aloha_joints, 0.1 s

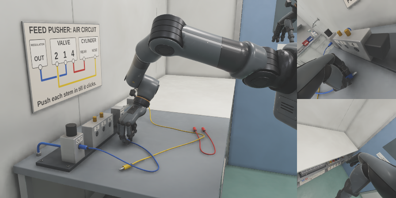R joints 81 67 -33 98 -105 102 -137, 534 -152 379, 0 0 -100, 100 0 0, 96, tips 17 -13 122, 29 106 124, 6 107 125, -18 107 121. L joints 50 113 -82 99 -101 81 -46, 312 596 17, 2 -1 -100, 65 -76 2, 6, tips 16 -35 124, 25 -59 125, 6 -57 124, -13 -40 62. Torso joints 620. Base. Camera -625 645 430, 96 -13 -26, -13 -99 0
[0.869, 1.979, -1.439, 1.731, -1.759, 1.411, -0.795, 0.06, 0.016, -0.035, 0.124, 0.025, -0.059, 0.125, 0.006, -0.057, 0.124, -0.013, -0.040, 0.062, 1.421, 1.167, -0.582, 1.709, -1.831, 1.784, -2.394, 1.00, 0.017, -0.013, 0.122, 0.029, 0.106, 0.124, 0.006, 0.107, 0.125, -0.018, 0.107, 0.121, 0.620, 0.000, 0.000, 0.000]

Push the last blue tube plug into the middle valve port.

[0.869, 1.975, -1.439, 1.730, -1.754, 1.409, -0.798, 0.00, 0.020, -0.059, 0.114, 0.023, -0.045, 0.120, 0.006, -0.046, 0.119, -0.013, -0.040, 0.059, 1.424, 1.163, -0.584, 1.706, -1.833, 1.785, -2.395, 1.00, 0.017, -0.013, 0.122, 0.029, 0.106, 0.124, 0.006, 0.107, 0.125, -0.018, 0.107, 0.121, 0.620, 0.000, 0.000, 0.000]
